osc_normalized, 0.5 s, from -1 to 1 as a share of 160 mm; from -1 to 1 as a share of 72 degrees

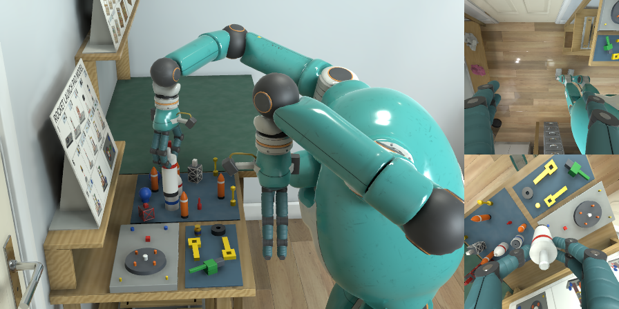R 482 -155 224, 0 1 -100, 45 89 1, 31, tips 0 -23 144, 12 24 146, -12 25 146. L 259 391 368, 0 0 -100, 0 -100 0, 126, tips 0 75 145, 12 -74 147, -12 -74 147. Base. Camera 338 1277 941, -1 -90 -44, -100 1 0

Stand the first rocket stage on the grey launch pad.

[0.259, 0.794, -0.115, 0.003, 0.003, 0.007, 0.75, 0.000, -0.007, 0.006, 0.000, 0.006, 0.006, 0.000, 0.008, 0.006, 0.000, 0.000, 0.000, 0.000, 0.000, 0.000, -1.00, 0.000, 0.000, 0.000, 0.000, 0.000, 0.000, 0.000, 0.000, 0.000, 0.000, 0.000, 0.000]
